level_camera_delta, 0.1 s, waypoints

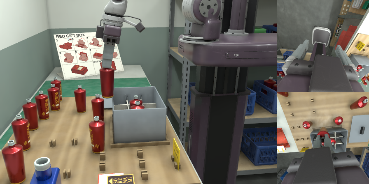R -104 187 824, -18 98 -3, -18 0 98, 14. L 438 206 615, 0 100 0, -99 0 -11, 94. Base. Camera 1277, 0 33 94, 100 0 0

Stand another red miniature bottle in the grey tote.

R543499504500499499486 L500500500500500500500 B500500500
